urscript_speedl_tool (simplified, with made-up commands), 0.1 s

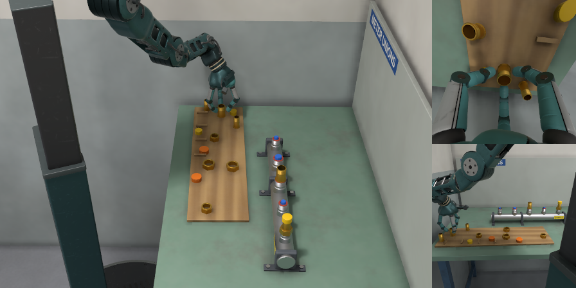R 19 1090 1694, 0 100 0, -91 0 41, 37, tips 0 -27 152, 23 13 153, -23 13 152. Base. Camera 1960, 0 60 80, 100 0 0

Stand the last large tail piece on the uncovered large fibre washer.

speedl(in_tool([-0.003, 0.001, 0.024, 0.00, 0.00, 0.00]), a=5)
rq_move(191)
set_thumb([0.000, 0.000, 0.000])
set_index([0.000, 0.000, 0.000])
set_middle([0.000, 0.000, 0.000])
set_base([0.000, 0.000, 0.00])
